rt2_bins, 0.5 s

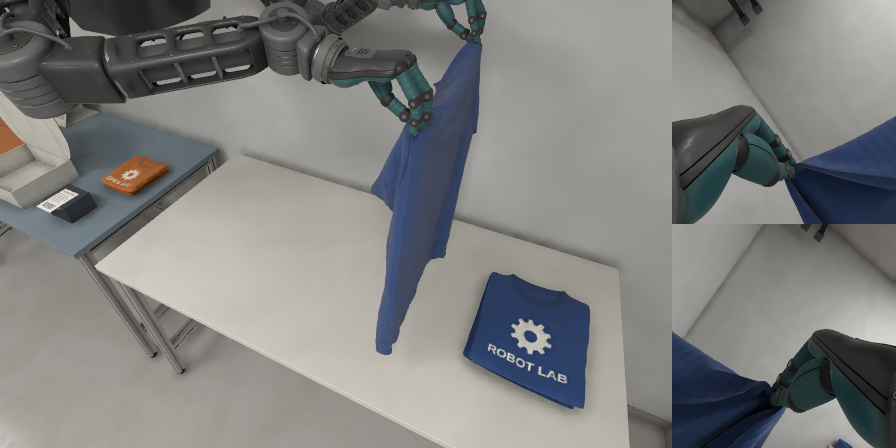R 770 -245 1483, 63 0 -78, 78 1 63, 0, tips 17 40 125, 22 52 126, 8 51 126, -12 47 121. L 771 136 1492, 63 -1 -77, -77 -1 -63, 0, tips 16 -44 124, 22 -53 126, 4 -46 124, -13 -47 122. Base. Camera 884 -741 1745, -32 65 -69, 90 44 0

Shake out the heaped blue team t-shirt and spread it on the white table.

0 96 129 76 128 144 128 255 128 128 128 128 128 128 128 128 128 128 128 128 97 128 74 128 144 128 255 128 128 128 128 128 128 128 128 128 128 128 128 128 128 128
